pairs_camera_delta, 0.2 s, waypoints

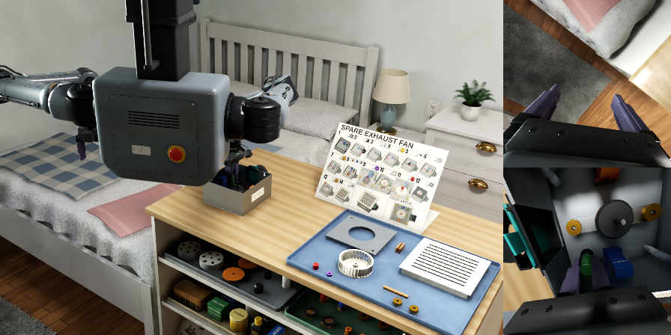R -77 40 2093, -1 90 44, -56 36 -75, 21. L -555 -36 1931, -2 90 44, 98 11 -18, 94. Base. Camera 1004, 2 -90 -44

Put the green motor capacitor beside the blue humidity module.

R: position x=+0 y=+1 z=+0 rotation rx=+0.1 ry=+0.0 rz=+0.0 grip=+15 | L: position x=+0 y=+0 z=+0
